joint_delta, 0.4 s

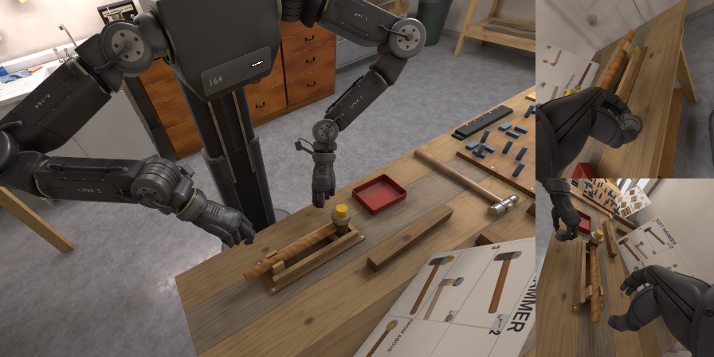R joints 22 74 -48 131 56 -45 10, 383 -211 200, 0 0 -100, 70 71 0, 44, tips 13 11 104, 20 67 105, 5 68 105, -8 34 56, -18 33 50. L joints 61 42 -124 119 -5 -45 80, 320 78 49, 0 1 -100, -70 71 0, 23, tips 13 -22 104, 20 -58 105, 4 -58 105, -8 -34 51, -18 -34 46. Torso joints 882. Base. Camera 738 -272 688, -65 31 -70, 55 82 -15

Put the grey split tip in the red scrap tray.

R500500500500499499501499t500500500i500500500m500499500r500500500l499500499 L588588509635577419514485t501476491i499513496m501513495r500499497l500500497 B500500500
